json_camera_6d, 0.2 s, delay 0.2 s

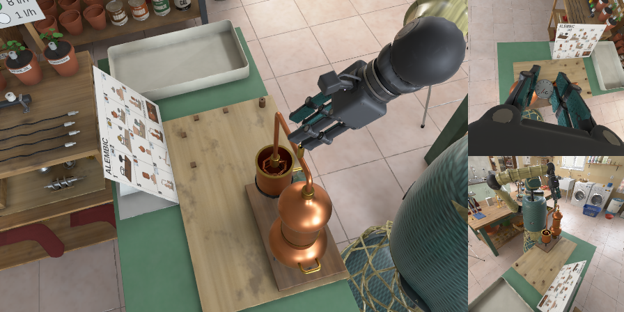R 126 -48 673, -54 37 76, 13 -85 51, 32. Camera 1903, -6 -52 -85
{"arm": {"position": [0.126, -0.048, 0.673], "rotation": [-0.835, -0.370, -0.407, 0.128, -0.850, 0.511], "gripper": 0.032}}

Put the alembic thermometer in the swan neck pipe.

{"arm": {"position": [0.119, -0.041, 0.685], "rotation": [-0.833, -0.372, -0.409, 0.128, -0.849, 0.512], "gripper": 0.023}}
